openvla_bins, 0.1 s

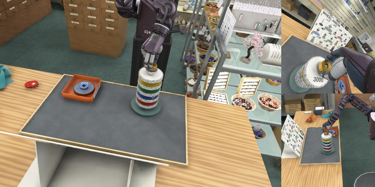R 45 -112 773, -9 75 66, -52 53 -67, 29, tips 12 18 104, 20 60 105, 5 59 105, -8 33 49, -18 33 44. Base. Camera 661, 10 -75 -66

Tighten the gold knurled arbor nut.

128 128 128 131 108 111 103 128 125 128 128 130 128 128 130 128 128 128 128 128 128 128 128 128 128
